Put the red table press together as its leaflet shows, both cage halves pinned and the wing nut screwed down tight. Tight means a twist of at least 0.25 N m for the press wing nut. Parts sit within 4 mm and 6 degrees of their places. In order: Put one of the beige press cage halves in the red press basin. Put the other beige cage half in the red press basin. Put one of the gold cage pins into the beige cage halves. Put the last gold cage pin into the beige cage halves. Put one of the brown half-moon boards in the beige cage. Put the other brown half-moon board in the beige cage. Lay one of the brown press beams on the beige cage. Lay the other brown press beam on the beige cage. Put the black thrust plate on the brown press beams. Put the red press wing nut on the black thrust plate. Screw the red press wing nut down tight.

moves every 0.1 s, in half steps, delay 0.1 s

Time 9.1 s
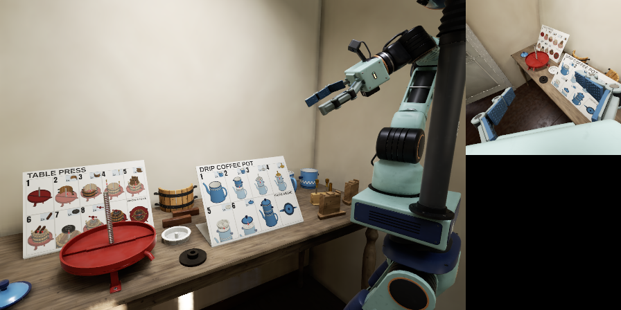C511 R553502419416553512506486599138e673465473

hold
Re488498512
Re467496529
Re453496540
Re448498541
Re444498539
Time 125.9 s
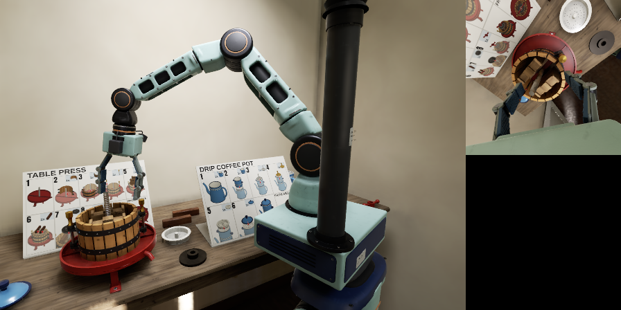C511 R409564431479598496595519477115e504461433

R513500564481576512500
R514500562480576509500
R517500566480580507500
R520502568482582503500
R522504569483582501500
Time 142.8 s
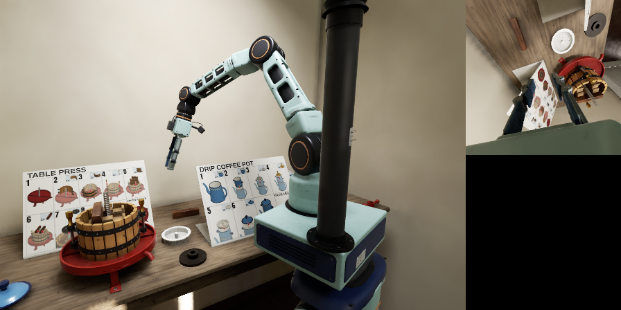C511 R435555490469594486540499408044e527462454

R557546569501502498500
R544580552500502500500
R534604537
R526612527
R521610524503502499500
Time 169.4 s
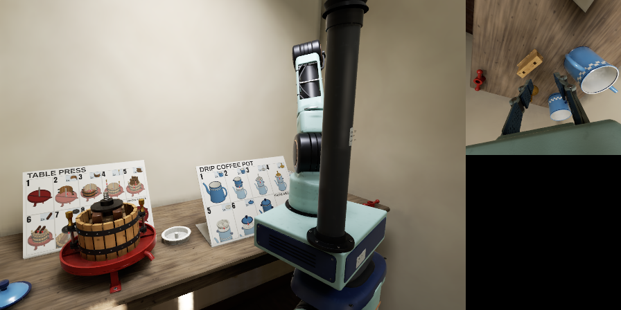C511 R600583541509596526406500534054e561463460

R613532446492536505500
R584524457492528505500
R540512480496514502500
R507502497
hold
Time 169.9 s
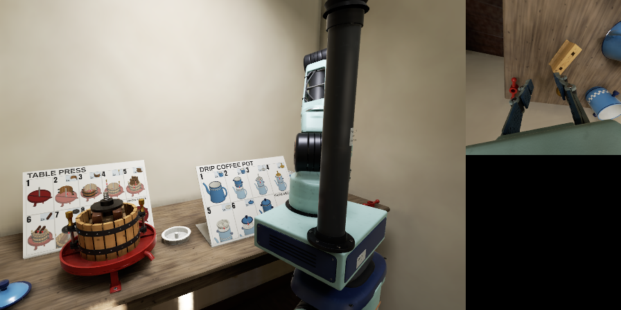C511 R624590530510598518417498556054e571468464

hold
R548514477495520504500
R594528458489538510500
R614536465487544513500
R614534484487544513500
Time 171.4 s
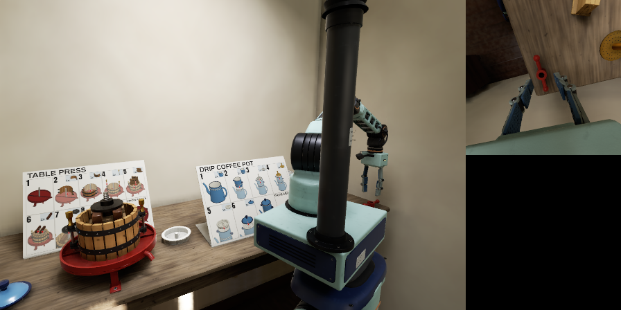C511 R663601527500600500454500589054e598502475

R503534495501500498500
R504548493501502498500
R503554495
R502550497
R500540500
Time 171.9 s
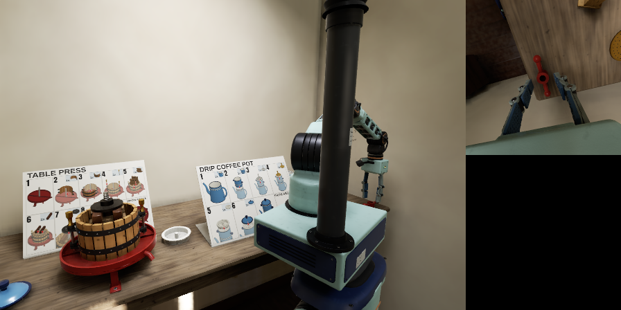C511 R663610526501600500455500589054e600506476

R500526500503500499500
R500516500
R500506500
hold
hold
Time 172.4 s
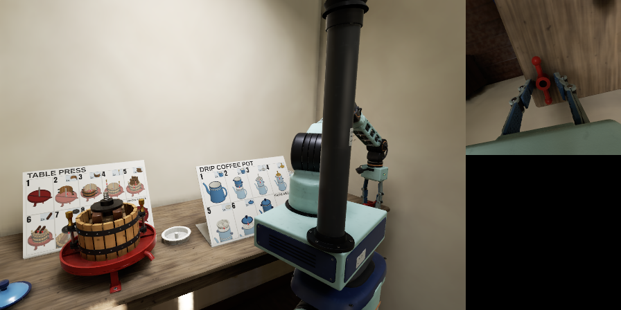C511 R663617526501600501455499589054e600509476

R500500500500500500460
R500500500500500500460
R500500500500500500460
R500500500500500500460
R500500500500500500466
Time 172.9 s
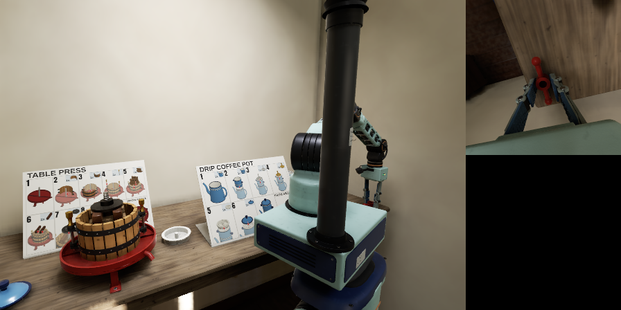C511 R663617526501600501455499589032e600509476

hold
R500498500
R500490500
R500476500
R500442500
R500414500
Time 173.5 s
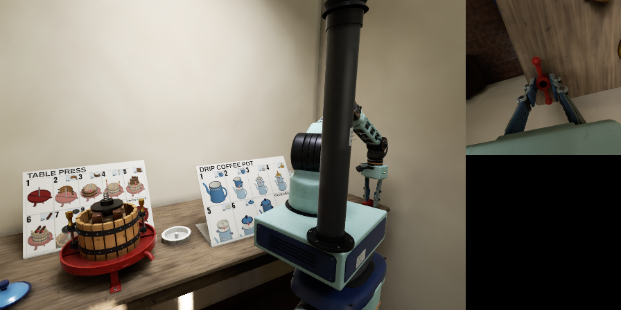C511 R663613526501600501455499589031e600508476

R500418500
R500444500
R500474500
R500490500
hold
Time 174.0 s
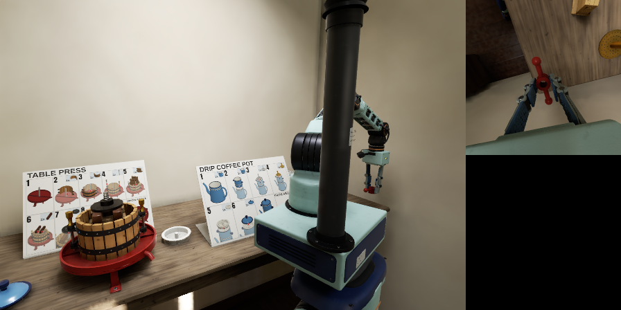C511 R663598526501600501455499589031e598499474

hold
R479494492501494498500
R454488484503484495500
R418476482507468492500
R387470482508456491500
R374466504510446487500
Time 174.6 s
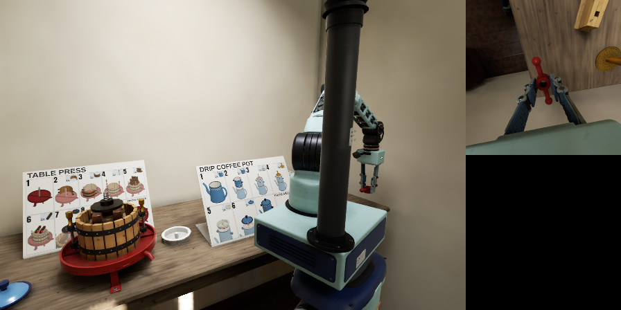C511 R653596523504600505443498582031e589486471

R367466535512438488500
R363466558509438489500
R361466569509440489500
R360464568510446492500
R363466558509454493500
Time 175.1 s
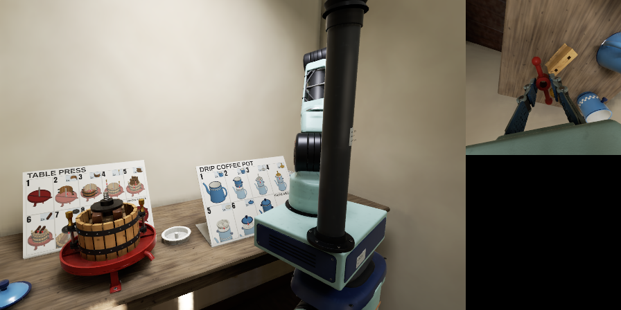C511 R617587534510598520408501540031e569466462

R358470548508458495500
R347472542505462499500
R346474532504466500500
R350478525504468500500
R345480515504468500500
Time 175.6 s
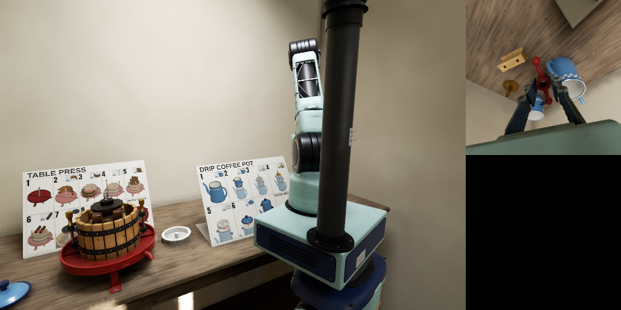C511 R577579547505596529400504502031e554460458

R339480505502470501500
R338478495502472501500
R341480485502472501500
R344480477502472504500
R341478471500472504500
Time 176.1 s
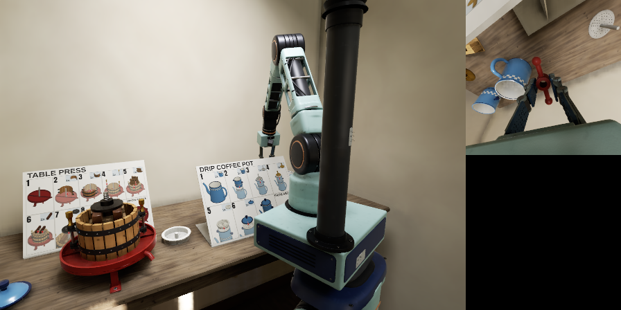C511 R534574547496595531403505475031e541457453

R347480460498474503500
R354480448499476502500
R356480438501476503500
R352478431498474503500
R358480425496474502500
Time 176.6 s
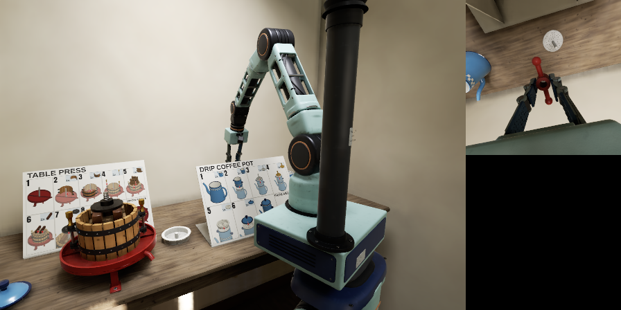C511 R488568533486595529413502450031e528455444

R367480419497472501500
R378482407498472499500
R384480394496470500500
R390480388496470500500
R391480386497470498500
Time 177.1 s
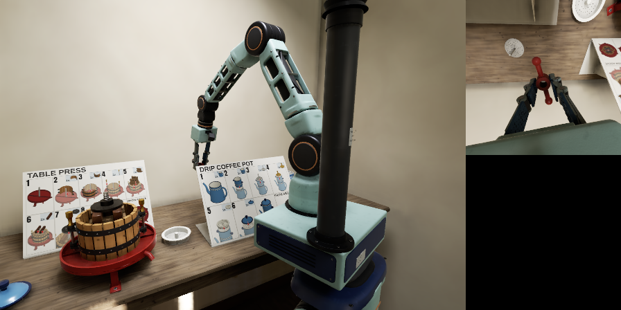C511 R456563511480596522428501431031e521454438

R394480384498468496500
R395480379496466495500
R407480375496464495500
R416480367497460493500
R429480358496454491500
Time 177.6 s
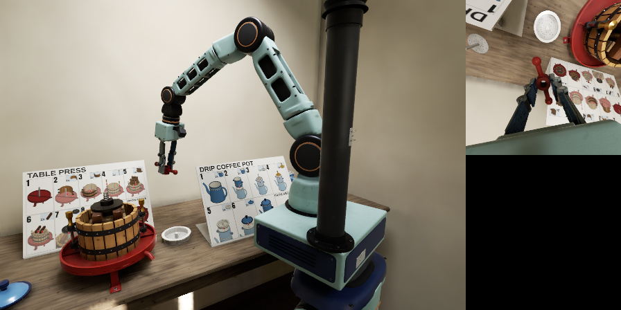C511 R425557474479597511456501410031e511455429

R436480353496450486500
R447482357498446485500
R456482362499440483500
R454488382498442485500
R445494405498448485500
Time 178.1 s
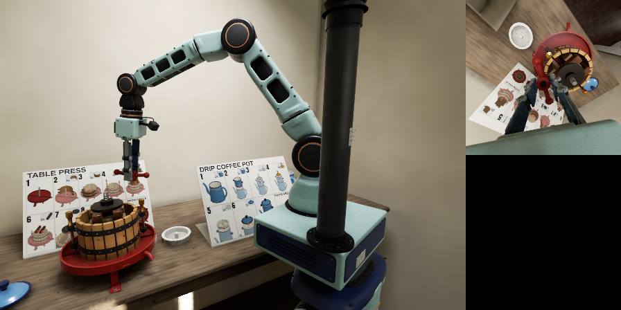C511 R411553439489599503501503400031e502459423

R449502437498464487500
R460506469499480495500
R480504491498492499500
R492500498
hold
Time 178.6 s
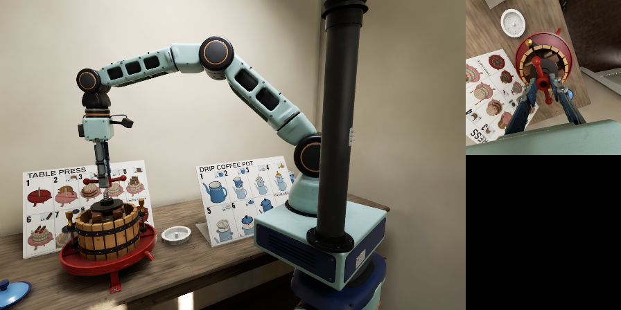C511 R400553424499600499530500405031e488471421

hold
R502498501
hold
hold
R498502499
R498508499
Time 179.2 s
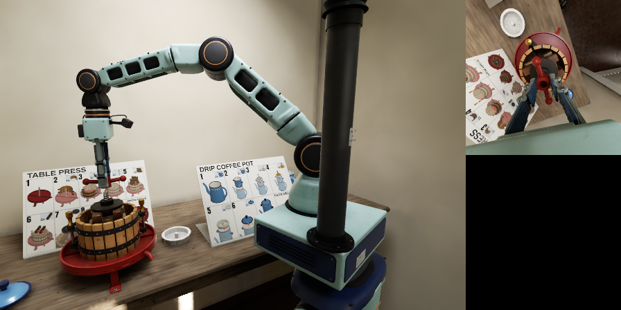C511 R400553424498600499530500405031e488471421

R498514499
R501514498
R501510498500498500500
R500508500
hold
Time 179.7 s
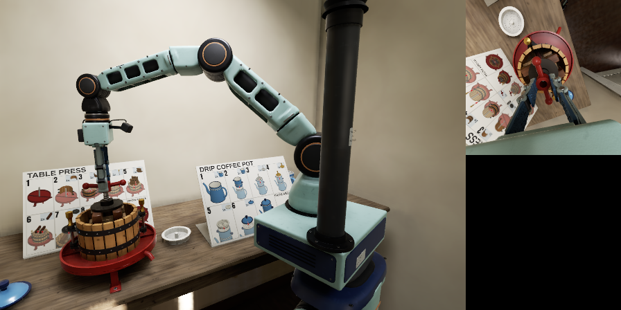C511 R399557423498600499531500405031e487471421

hold
hold
R500498500500522500500
R500500500500560500500
R500502500500586500500
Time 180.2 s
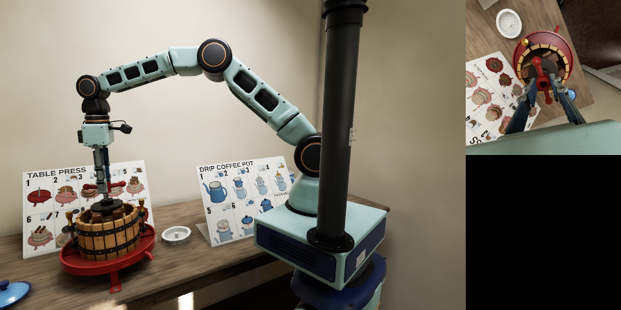C511 R399557423498600499518500402031e487471421

R500504500498594499500
R500502500498594499500
R500502500498594499500
R500502500500592500500
R500502500500594500500
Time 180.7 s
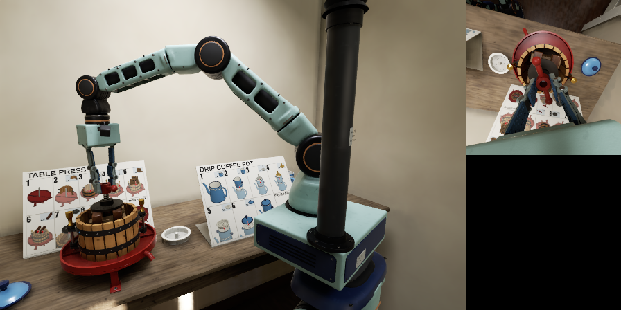C511 R399557423499600499436499424032e486471416

R500502500500594500500
R500504500498592499500
R498502499498594499500
R498502499500594500500
R498504499500594500500
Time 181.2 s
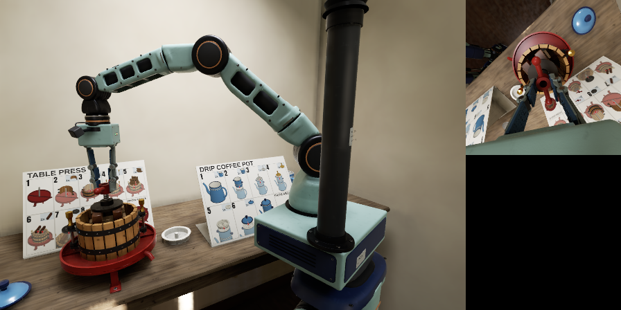C511 R400558424499600499400499503032e486471411

R498502499500592500500
R498502499500594500500
R498504499500594500500
R498502499500574500500
R498502499500540500500
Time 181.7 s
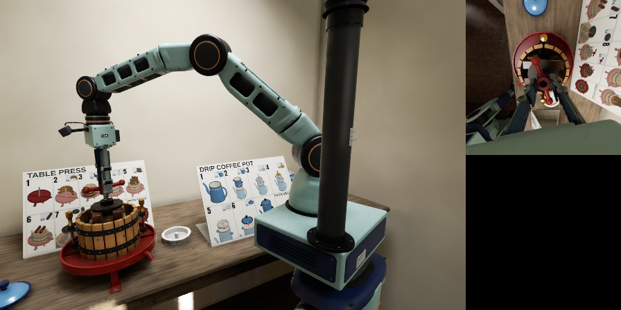C511 R400558423499600500442500581031e485471405

hold
hold
R500500500500500500512
hold
hold
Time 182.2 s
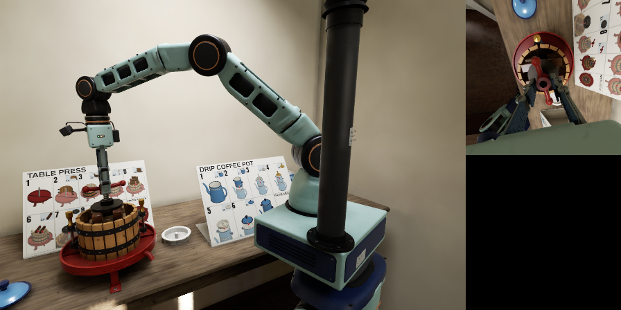C511 R400558423499600500446500584040e485471405

hold
R500498500
R498472499
R499446502500498500460
R508456514500484500460
R520484526500470500460
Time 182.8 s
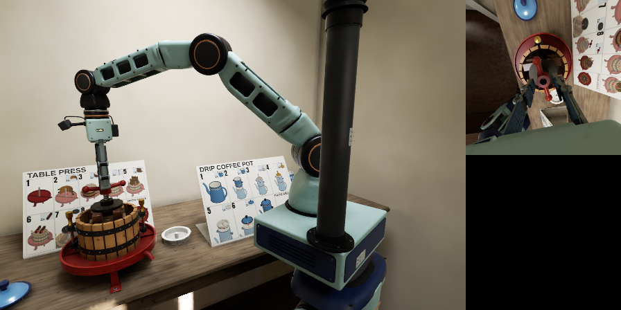C511 R400552423499600500445499584043e486470405

R537500512498462499465
R549500487500460500500
R537500457500462500500
R512506437500462500500
R479528441501462498500
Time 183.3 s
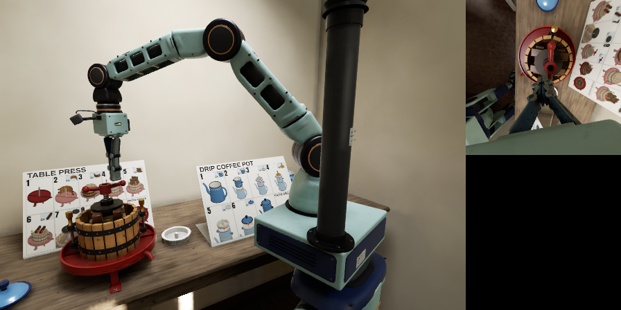C511 R409550420498600499419499558000e494462405

R457546456501462498500
R429538483498462499500
R410518511498460499500
R423506552499462502500
R454504582499462502500
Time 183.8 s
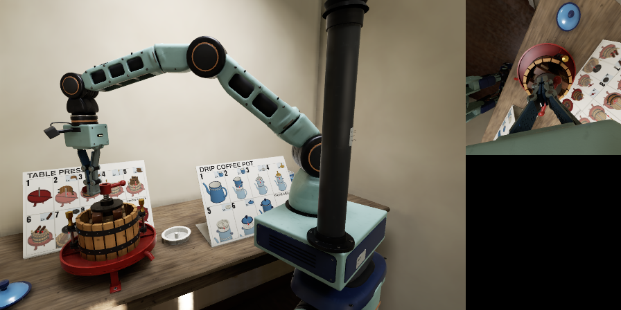C511 R392558415500600499403501524000e478480408

R502502592498462503500
R545504585499462502500
R580498545501462503500
R595498505502460501500
R580500455500460500500
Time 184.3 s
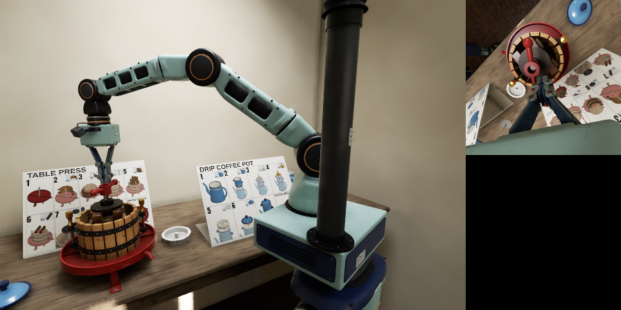C511 R401558433499600498401499488000e488469415

R550500420500462500500
R502502410500462496500
R456502413499460497500
R419506452499462497500
R403504491498462499500
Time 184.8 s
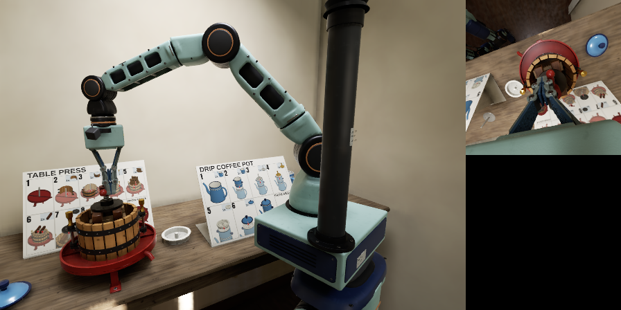C511 R405559416500600499410500456000e490466410

R416504543500462500500
R445504577499460502500
R496502593499462502500
R539502588499462502500
R574500551499462502500
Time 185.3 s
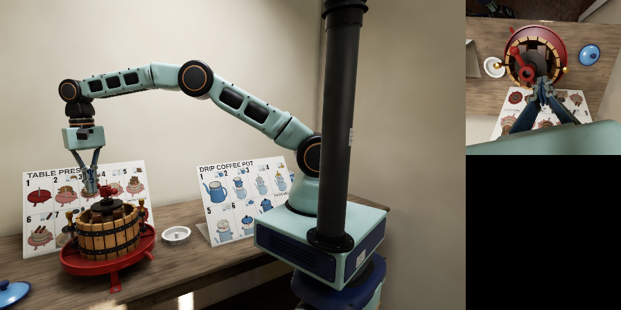C511 R391560429501600499435500424000e479481419

R594500509500460500500
R583500458500462500500
R557502424501462498500
R506502408501460498500
R462502415499462497500
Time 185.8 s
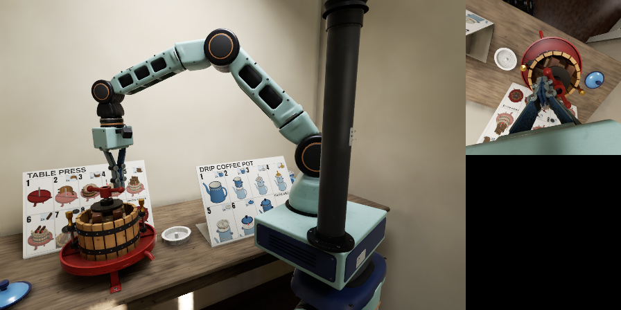C511 R409560422500600500467500405000e492465416

R424504448499462497500
R407506489498462499500
R416506536497462501500
R442504577499462502500
R489502593499462502500
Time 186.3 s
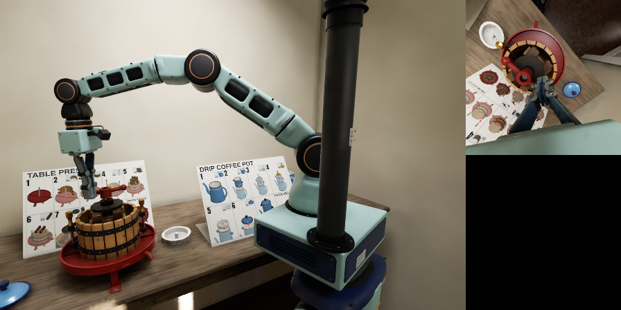C511 R392561416503600500500500400000e478482416

R535504590501462503500
R571500556501462503500
R592500517502460501500
R586500465500460500500
R562500427501462498500
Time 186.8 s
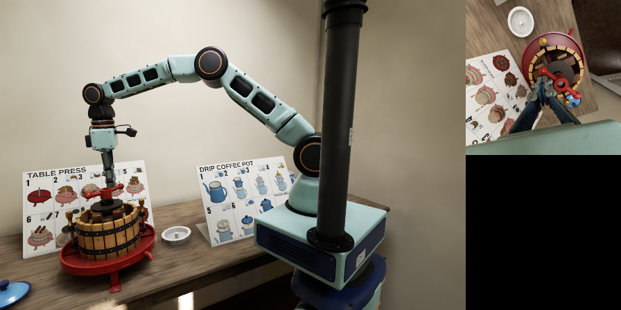C511 R402561433501600500536500407000e487473425

R514502410500462496500
R471504411499464497500
R469504442499476497500
R486502476
hold
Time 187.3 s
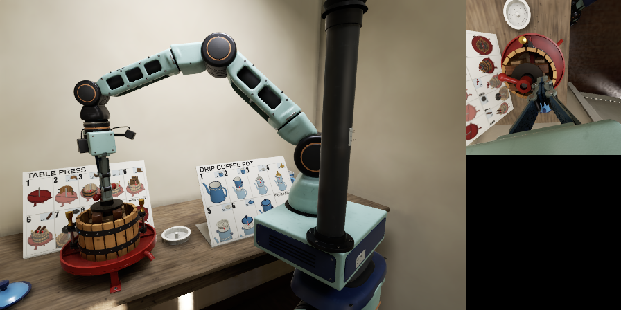C511 R405562413502600501565500424000e489469419

hold
hold
hold
R455500501500484500500
R413502506500468500500
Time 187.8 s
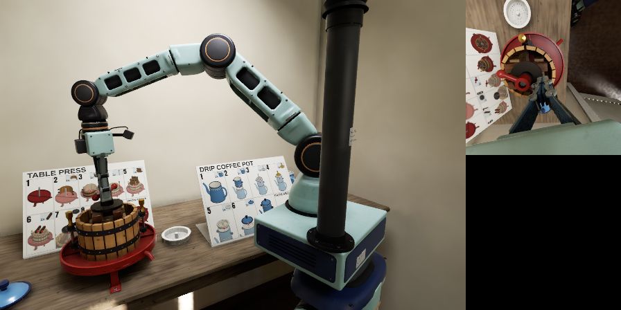C511 R402561413501600501568500427000e486472419

R410506538500462500500
R442506570499460502500
R492500593499460502500
R524496589499464502500
R527476553501478503500
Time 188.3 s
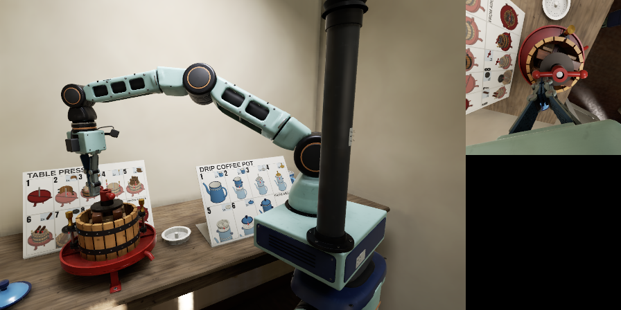C511 R392562430502600501590499456000e478485427

R517456515502486501540
R516458477503468499540
R524472456503446499540
R527482455502444501540
R522490462500452500540
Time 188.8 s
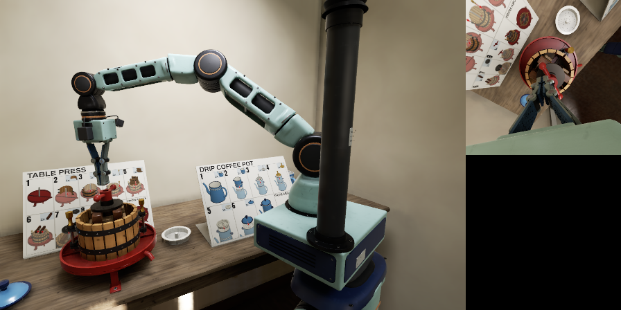C511 R397554427500600502599500485005e484477427

R511498478500472500540
R504500493501492498530
hold
R500500500498500499500
hold
